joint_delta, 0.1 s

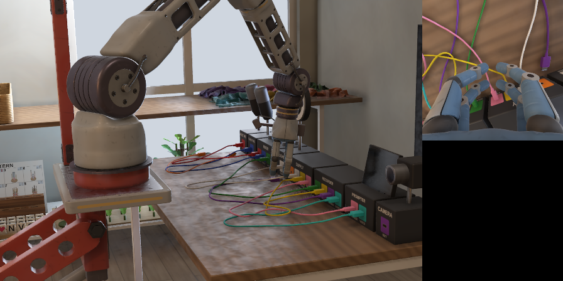R joints -27 50 96 10 39 -50, 766 282 70, -12 7 -99, 37 93 2, 12, tips 18 -14 146, 18 14 146, -18 14 146, -18 -14 146. Torso joints 446. Base. Camera 70 -1402 527, 28 94 -20, 96 -29 -3

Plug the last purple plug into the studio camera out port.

R458528433521544581501t500500499i500500500m500500500r500500500 B500500500
